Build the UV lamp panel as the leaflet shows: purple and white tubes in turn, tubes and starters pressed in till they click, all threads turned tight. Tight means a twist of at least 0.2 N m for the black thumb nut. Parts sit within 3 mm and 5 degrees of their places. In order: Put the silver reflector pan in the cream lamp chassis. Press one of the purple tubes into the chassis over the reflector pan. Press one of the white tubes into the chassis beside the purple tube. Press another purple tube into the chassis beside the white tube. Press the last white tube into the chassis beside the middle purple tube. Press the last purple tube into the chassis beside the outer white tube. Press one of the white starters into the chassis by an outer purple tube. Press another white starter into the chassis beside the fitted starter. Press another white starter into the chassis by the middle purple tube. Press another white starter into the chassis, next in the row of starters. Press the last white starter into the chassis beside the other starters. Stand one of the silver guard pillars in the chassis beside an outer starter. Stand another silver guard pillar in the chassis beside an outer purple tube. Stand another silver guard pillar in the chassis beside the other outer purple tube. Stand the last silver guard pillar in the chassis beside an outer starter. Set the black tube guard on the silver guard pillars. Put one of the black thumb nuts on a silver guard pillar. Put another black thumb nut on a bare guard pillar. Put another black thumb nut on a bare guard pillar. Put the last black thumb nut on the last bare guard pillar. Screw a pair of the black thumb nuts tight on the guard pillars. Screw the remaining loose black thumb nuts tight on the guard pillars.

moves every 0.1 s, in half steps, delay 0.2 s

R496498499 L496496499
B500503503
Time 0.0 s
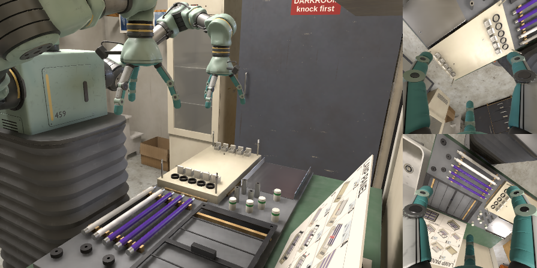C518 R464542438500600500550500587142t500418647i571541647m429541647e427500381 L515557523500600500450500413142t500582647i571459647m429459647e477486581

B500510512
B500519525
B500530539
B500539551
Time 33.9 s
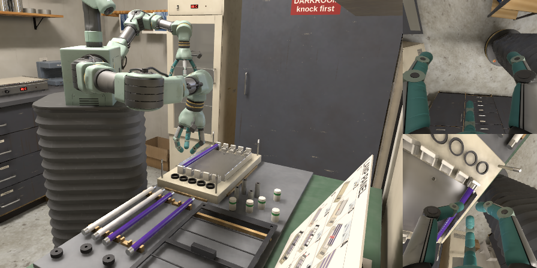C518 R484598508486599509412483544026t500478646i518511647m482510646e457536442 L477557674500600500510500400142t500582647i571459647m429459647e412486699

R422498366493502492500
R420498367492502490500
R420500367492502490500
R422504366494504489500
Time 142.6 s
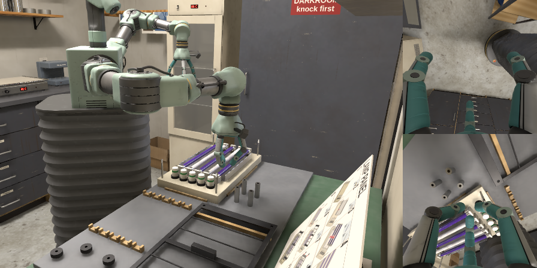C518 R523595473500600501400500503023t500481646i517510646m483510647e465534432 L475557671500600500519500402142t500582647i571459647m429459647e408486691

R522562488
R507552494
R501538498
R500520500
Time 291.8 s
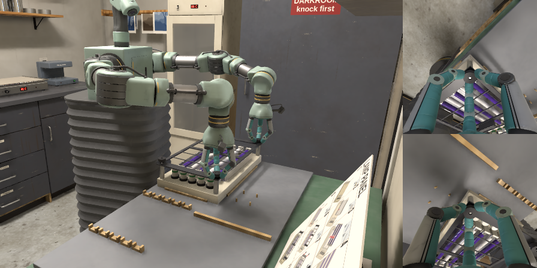C518 R512602470501600500417501555020t500484646i517508646m483507646e443536454 L558601551499600500564501423020t500518646i514489646m486490646e518531608

R496496501500642500500m522493488 L498494501499636498500
R496496501500644500500 L497494500499638498500
R496496501500644500500 L497494500499638498500
R495496504500644500500 L497494500499640498500
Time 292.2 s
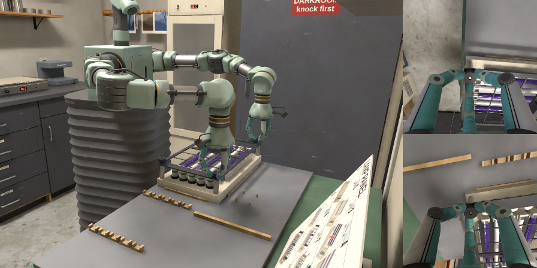C518 R512602469500600499485501599020t500485646i517509646m484509646e443539454 L558601551500600500488500401019t500518646i513489646m486490646e518530608

R495496504500644500500t500514493m522491487 L497494500500640500500
R497496503500644500500 L497494500500640500500
R498496504500644500500 L494494499498638501500i484514489m520514487
R498496504499642498500i476493488 L496494501498638501500
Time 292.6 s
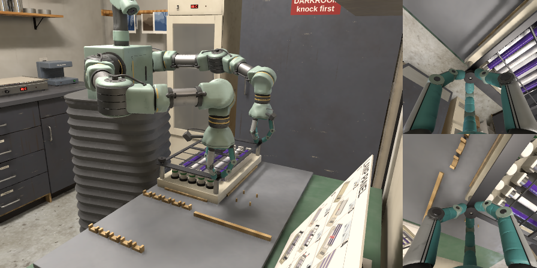C518 R512602469499600501575500566020t500485646i518508647m485510646e443542455 L559601551500600501412500453019t500519646i513489646m485491646e517529607

R500496503497634500500 L496494501498630501500
R500496503499594498500i475495488m521490488 L496494501499592498500
R500496503500548500500
L494494502
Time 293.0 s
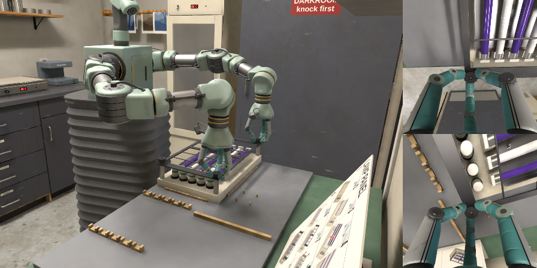C518 R512602469499600501600501504019t500485646i518508647m485510645e443546455 L559601551500600500402500517019t500519646i513490646m485492646e517529607

L494494502498502501500t501487494i487511492m517511489
Rt500513493i474495487 Lt501485494i485512491m519512488
Lt501484493i484513490m520513487
hold
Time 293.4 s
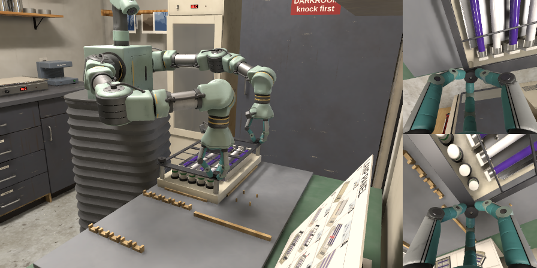C518 R511602470499600501600501497019t500485646i518508647m485510646e443547455 L559601551500600500403500523020t500520646i513490646m485492646e517529608

hold
R497496503500500500500i473496487m521489488
hold
Rm520490489
hold
Rt500511495i477496489m517491491 Lt500486493i487511491m517511489
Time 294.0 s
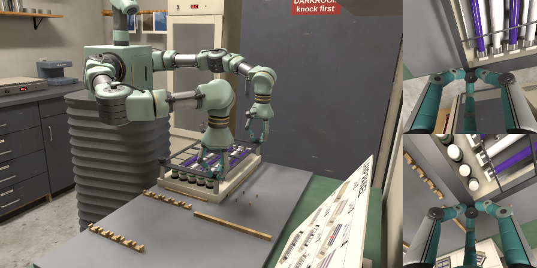C518 R511602470499600501600501497019t500485646i518509647m485510646e442547455 L559601551500600500403500523019t500520646i513490646m485492646e517529608

R500496503499494498500t500504498i490498497m508496497 L494496502500494500500t500494498i494505497m508505496
R501496502499486498500t500499500i501500500m499500500 L494496502500486500500t500501500i501500500m499500500
R501496502499452498500t500498500i502501500m499501500 L494496502500452500500t500502500i502499500m498499500
R501496502500412500500t500498500i502502500m498502500 L495496504500412500500t500503500i503499500m498499500
R500498503500378500500t500497500i503502500m498503500 L495498504500380500500t500504500i503498500m497499500
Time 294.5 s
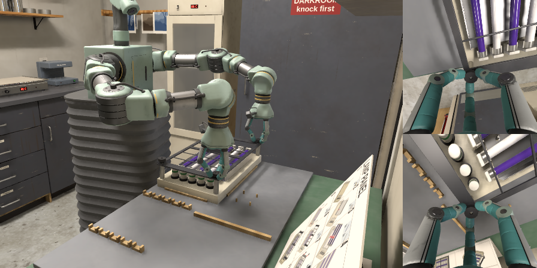C518 R512602470500600501600500503023t500483646i520509647m483509646e442546455 L559601551500600500402500518022t500521647i515489646m484490647e517529608

R500498503500366500500t500492500i504503500m495504500 L497500505500370500500t500505500i506497500m494498499
R498498504499362498500t500491499i502502499m496502500 L495500504500368500500t500503500m494499499
R498496504499362498500t500494500 L497498505500368500500i505499500
R497496503500362500500t500498500 L495496504500366500500m499499500
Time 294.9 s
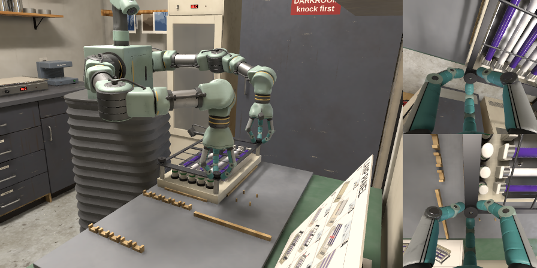C518 R512602469499600501574500568032t500477646i523513647m480513646e443543455 L559601551500600500413500451032t500525647i519487646m480488647e517529608

R497496500500364500500m499500500 L497496505500366500500
R494498499498364501500t500501500i501492499 L495496504500366500500m501500500
R493498498500364500500i504488499 L495498504500368500500
R489498496498362501500i507484500 L493496503502368499500
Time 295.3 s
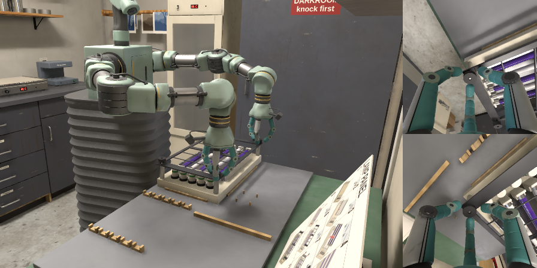C518 R513602470500600500499500600039t500473646i518524646m476511646e443539455 L559601551499600500477500403036t500526647i522487646m477487646e517530608

R490498500501362502500i503495500m506505500 L493496503502368499500
R489498506498360501500i500501501m510509500 L494496505500368500500
R491498508498360501500m511512500 L496496508499366498500
R497498505500362500500 L497498505499366498500
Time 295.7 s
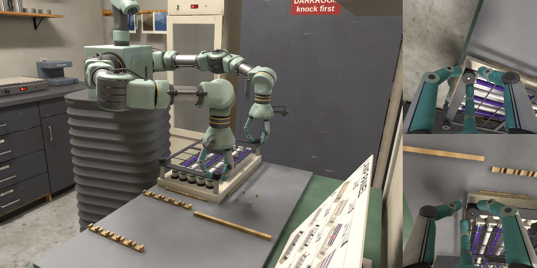C518 R512602469500600500425500566036t500474646i523511646m474508646e443536454 L558601550500600501554501416036t500526647i522487646m478487646e518530608

R500498503500362500500m500500501 L498498504500366500500
R500498500500364500500m501500500 L498498501500368500500
R496498498500362500500 L496498501500368500500
R495498497498362501500m505503499 L494496502500368500500
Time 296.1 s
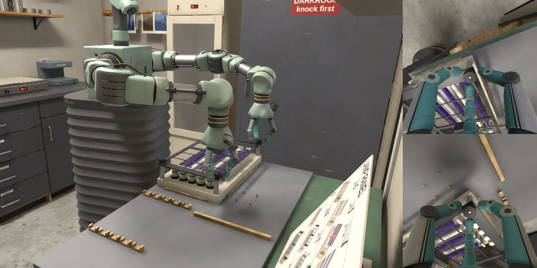C518 R512602470501600500401501487037t500474646i523513647m474510647e443534454 L559601551500600500598500483036t500526647i522487646m478487646e518531608

R493498495498362501500m508509499 L494496502500368500500
R492496494497362500500m510515500 L495496504500368500500
R494498499500362500500m505509500 L494498502500368500500
R498498501500362500500m501505500 L497500505500366500500
